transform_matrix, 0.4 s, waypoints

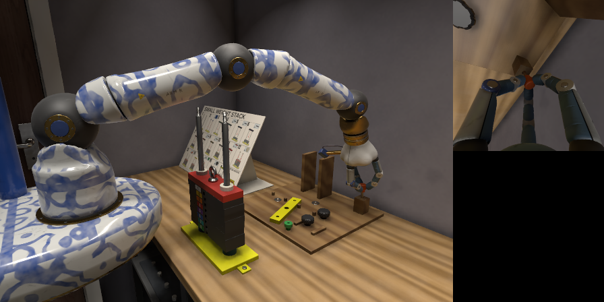R 757 -177 95, 34 0 -94, 94 1 34, 13, tips 0 -14 145, 14 8 146, -12 7 146. Base. Camera 21 -615 431, 52 81 -28, 84 -54 -3
matrix: -0.007 0.941 0.340 0.757 1.000 0.008 -0.001 -0.177 -0.003 0.339 -0.941 0.095; gripper: 0.013; thumb: 0.000 -0.014 0.145; index: 0.014 0.008 0.146; middle: -0.012 0.007 0.146
base: 0.000 0.000 0.000

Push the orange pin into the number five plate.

matrix: 0.010 0.939 0.342 0.753 1.000 -0.008 -0.007 -0.178 -0.004 0.343 -0.940 0.170; gripper: 0.012; thumb: 0.000 0.008 0.132; index: -0.014 -0.008 0.124; middle: 0.016 -0.009 0.124
